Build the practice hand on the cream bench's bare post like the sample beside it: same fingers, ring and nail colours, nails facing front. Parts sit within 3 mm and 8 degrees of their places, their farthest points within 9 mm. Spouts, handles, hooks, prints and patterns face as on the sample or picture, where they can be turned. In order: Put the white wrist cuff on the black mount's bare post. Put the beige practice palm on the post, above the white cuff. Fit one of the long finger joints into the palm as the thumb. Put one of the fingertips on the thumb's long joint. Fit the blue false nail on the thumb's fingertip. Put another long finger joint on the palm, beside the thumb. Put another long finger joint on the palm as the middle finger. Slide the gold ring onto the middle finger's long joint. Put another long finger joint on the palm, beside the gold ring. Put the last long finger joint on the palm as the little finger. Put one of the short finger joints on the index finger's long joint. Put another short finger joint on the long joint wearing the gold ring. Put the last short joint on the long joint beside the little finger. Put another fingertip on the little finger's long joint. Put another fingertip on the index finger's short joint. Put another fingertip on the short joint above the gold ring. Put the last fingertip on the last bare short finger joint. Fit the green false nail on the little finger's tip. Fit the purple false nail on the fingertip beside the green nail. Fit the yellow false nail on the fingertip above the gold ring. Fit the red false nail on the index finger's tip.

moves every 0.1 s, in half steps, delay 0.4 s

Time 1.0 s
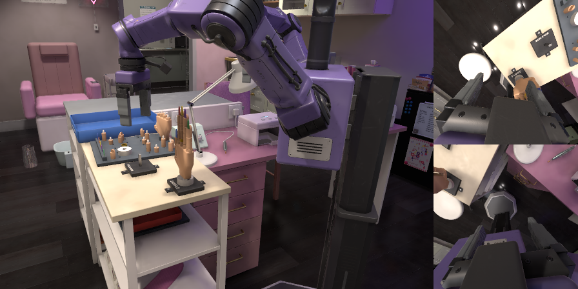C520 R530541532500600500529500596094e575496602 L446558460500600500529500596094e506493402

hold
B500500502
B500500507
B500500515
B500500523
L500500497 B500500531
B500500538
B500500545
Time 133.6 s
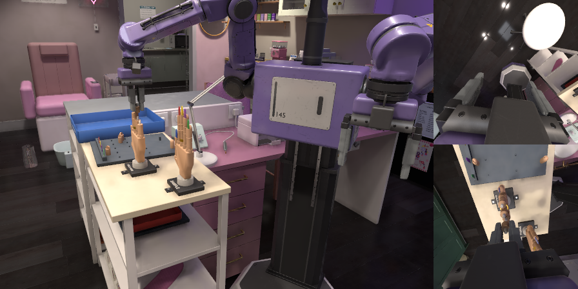C520 R437562502500600500588500548016e517480508 L573558386500600500414500551094e644493430

R501524501
R501528501
R500528500
R500528500
R500532500
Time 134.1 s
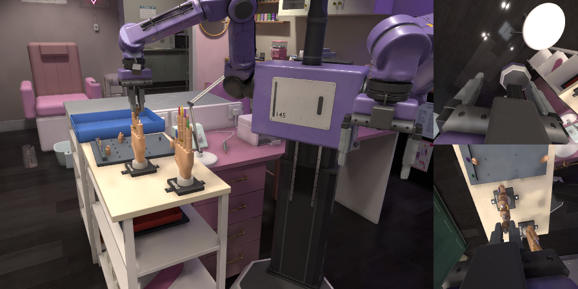C520 R437563502500600500588500548016e516480507 L573558386500600500414500551094e644493430

R499540499
R497544500
R497546500
R497544500
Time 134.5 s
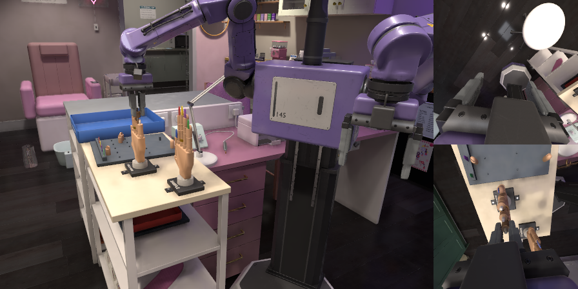C520 R438566502499600499588501548016e516481507 L573558386500600500414500551094e644493430

hold
R496528502
R496518502
R496508502
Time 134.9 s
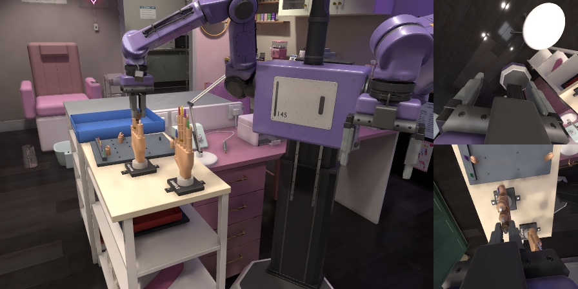C520 R438568502498600499588502548016e515481506 L574558386500600500414500551094e644493430

R496500502
hold
hold
hold
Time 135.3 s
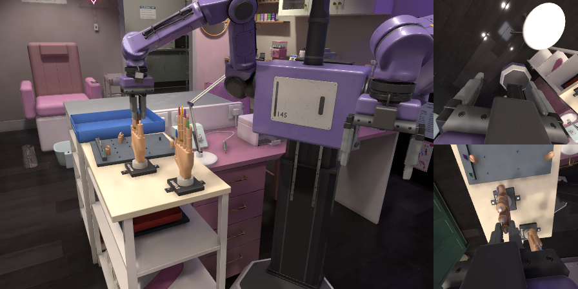C520 R438568502498600499588502548016e515481506 L574558386500600500414500551094e644493430

hold
R499498501501500501513
hold
hold
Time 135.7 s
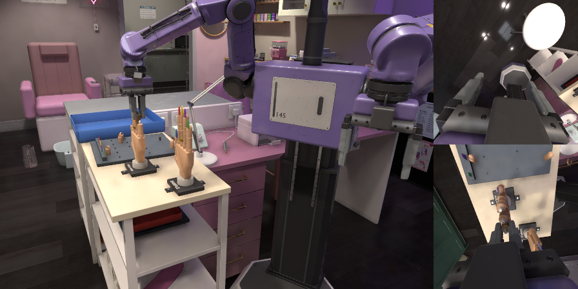C520 R438568502500600499588500548016e515481507 L573558386500600500414500551094e644493430

R499500501
R500492500e504504496
R500478500
R496454502
R491428508500498500500
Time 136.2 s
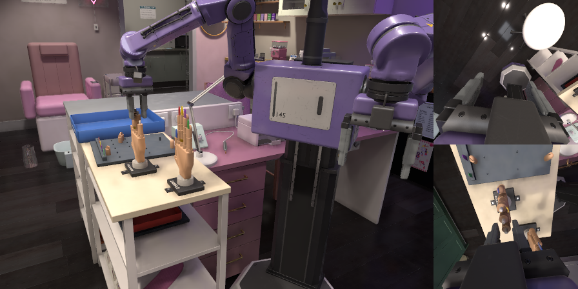C520 R437568502500600500588500548029e515481507 L572558386500600500414500551094e644493430

R474424520500492500500
R453444538499482499500
R434484553499474499500
R424532561500466500500
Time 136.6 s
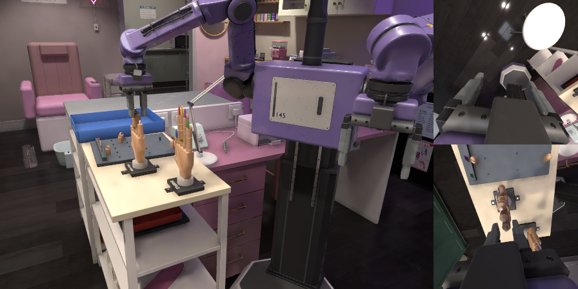C520 R437565502499600500588500548029e516481507 L573558386500600500414500551094e644493430

R420570563500464500500
R423596560500462500500e400524516
R427610558501460501500
R428616557501460501500
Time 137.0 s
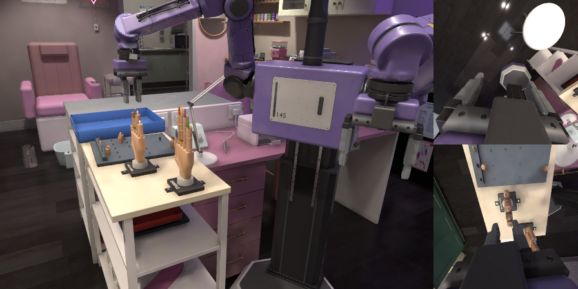C520 R432556507500600499584501555029e512479512 L573558386500600500414500551094e644493430

R431618556501460501500
R428620557500460503500
R434616553500462503500
R441612549499466501500
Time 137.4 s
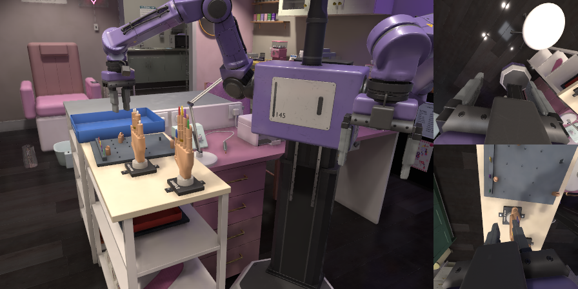C520 R419568516500600499571500570029e497482515 L573558386500600500414500551094e644493430

R453594538500472503500
R469572526501482501500
R482546514
hold
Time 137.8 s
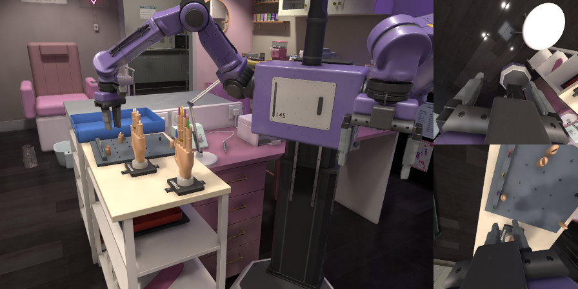C520 R408586525500600499554500584029e480489520 L573558386500600500414500551094e644493430

R499510501499498501500
hold
hold
R500500500500500500500
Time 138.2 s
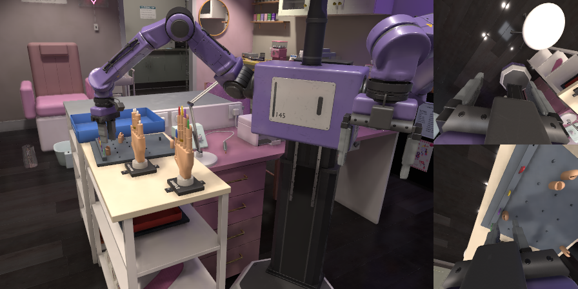C520 R402599530500600500544500590029e470496523 L572558386500600500414500551094e644493430

hold
R500504500
R500510500
R499522501
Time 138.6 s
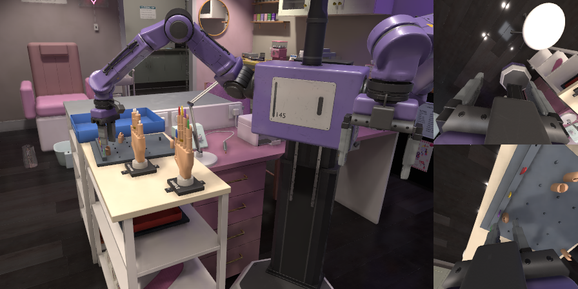C520 R402601530500600499543501590029e470497524 L573558386500600500414500551094e644493430

R499534501
R499538501
R500534500
R500524500
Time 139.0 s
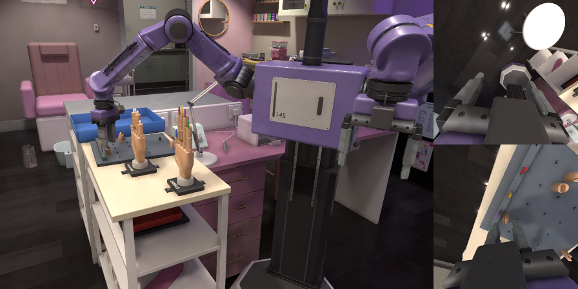C520 R402601530500600499543500590029e470497524 L573558386500600500414500551094e644493430

hold
hold
hold
R500500500500498500471
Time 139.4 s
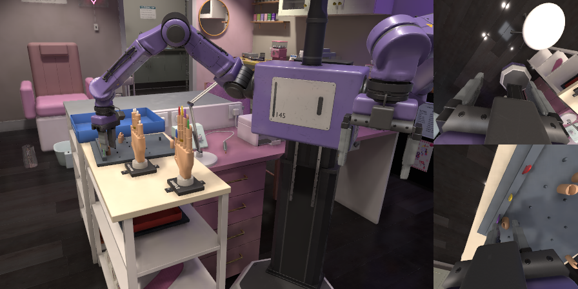C520 R401607530500600499543500590029e467500524 L572558386500600500414500551094e644493430

hold
hold
hold
R500498500
R500488500
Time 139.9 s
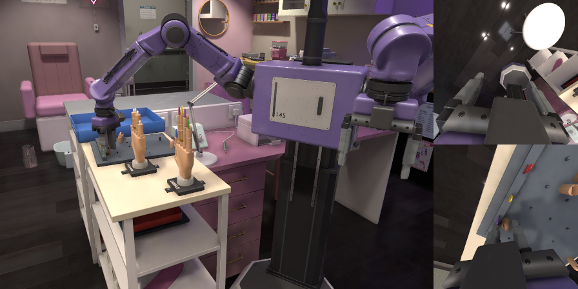C520 R401608530500600499543500590029e467501524 L573558386500600500414500551094e644493430

R501474499
R504444498501502501500
R508414494501504499500
R519388485501512499500
R532374473501518499500
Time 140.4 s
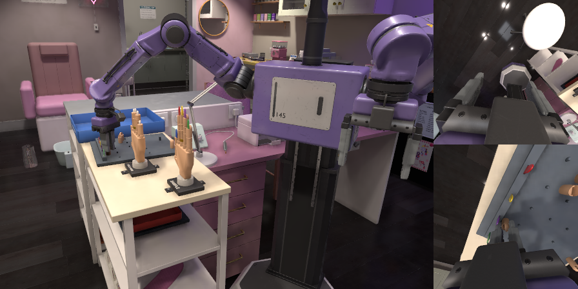C520 R401608530500600499542500591015e467501524 L573558386500600500414500551094e644493430

R549370460500526500500e586438469
R559370451500532500500
R568372445500536500500
R570374442501538499500
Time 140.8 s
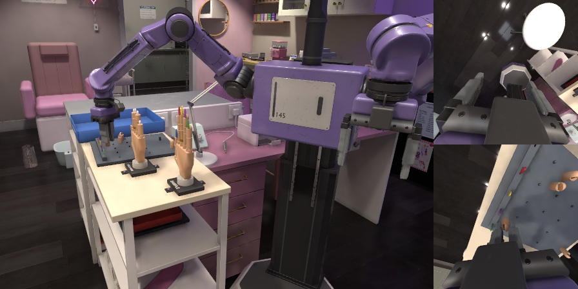C520 R402597529500600500544500590015e472495523 L572558386500600500414500551094e643493430

R573378439500538497500
R576388436500538497500
R585412428499540499500
R595438421499540499500
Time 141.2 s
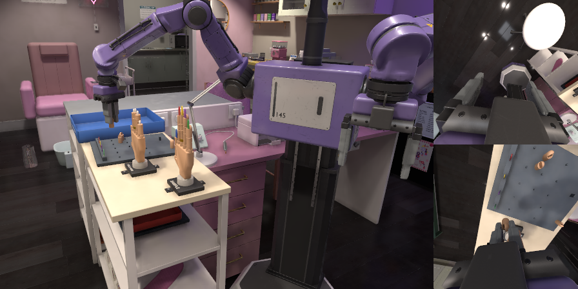C520 R410576522499600500558501582015e487485519 L573558386500600500414500551094e643493430

R599472416500538497500
R596498419500534497500e591508458
R576522436500528497500e567514461
R553536456500522500500e545514468
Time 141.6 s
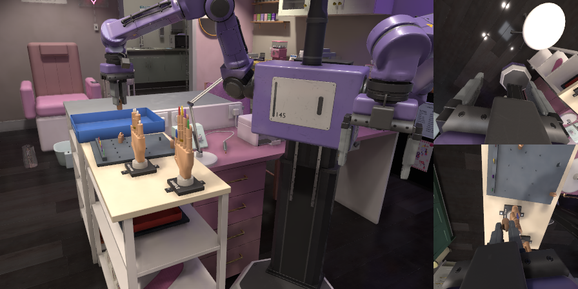C520 R422558513499600500573500568015e503480514 L573558386500600500414500551094e643493430

R528538474
R513530488
R504518496
hold
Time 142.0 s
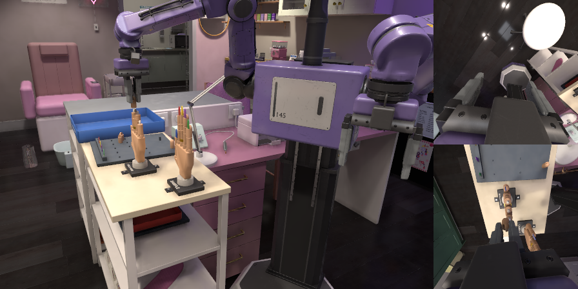C520 R437555500500600500585500553015e518480508 L573558386500600500414500551094e643493430

hold
hold
hold
R501508501499502499500
